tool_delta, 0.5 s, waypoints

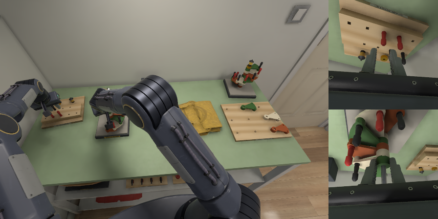R -274 602 509, -23 84 49, -90 0 -43, 25. L -568 624 547, -19 91 36, -88 0 -47, 25. Base. Head -15 49. Camera 729, 0 76 65, 100 0 0

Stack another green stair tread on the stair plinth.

R500500500500500500511 L510499522 B500500500
